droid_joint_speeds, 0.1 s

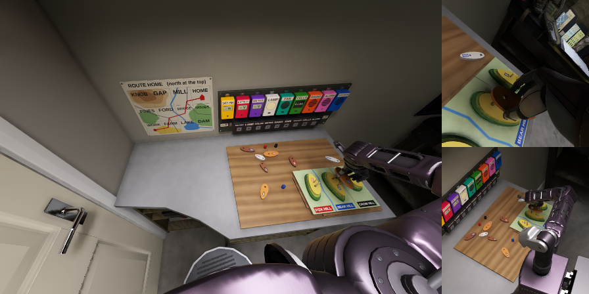R joints 89 95 -125 87 54 -61 115, 271 -622 124, 5 7 -100, -21 -98 -7, 33, tips 10 17 107, 20 63 105, 2 63 105, -11 72 102, -23 73 92. Torso joints 788. Base. Head -17 50. Camera 123 -27 685, 62 -19 -77, -29 -96 0

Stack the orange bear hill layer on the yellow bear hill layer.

[0.00, 0.00, 0.00, 0.00, 0.00, 0.00, 0.00, 0.78, 0.000, 0.000, 0.000, 0.000, 0.000, 0.000, 0.000, 0.000, 0.000, 0.000, 0.000, 0.000, 0.000, 0.000, 0.000, 0.000, 0.000, 0.000, 0.00, 0.00, 0.00]
